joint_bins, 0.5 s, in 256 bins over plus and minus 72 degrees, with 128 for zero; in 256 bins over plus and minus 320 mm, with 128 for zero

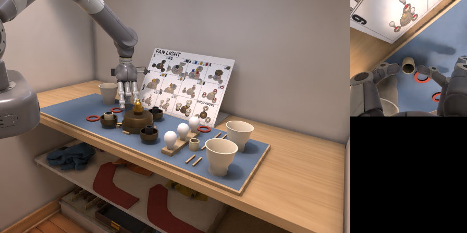R joints -53 60 -28 76 15 60 111, 595 389 40, 0 0 -100, -34 -94 0, 40, tips 0 -33 158, 30 122 159, 0 30 160, -30 125 157. Torso joints 790. Base. Camera 77 -646 440, 57 73 -38, 80 -60 6

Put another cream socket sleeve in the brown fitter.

128 128 128 128 128 127 128 61 128 130 128 128 128 128 128 127 128 128 128 128 128 128 128 128
